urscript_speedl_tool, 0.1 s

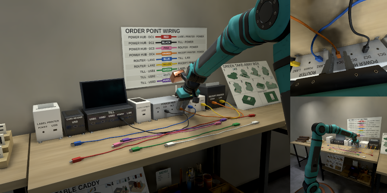R 174 279 1113, -25 82 51, -90 0 -44, 29. Camera 330, -1 19 98, 100 5 0

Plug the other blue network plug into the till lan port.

speedl(in_tool([-0.004, 0.006, -0.014, 0.00, 0.00, 0.00]), a=5)
rq_move(189)
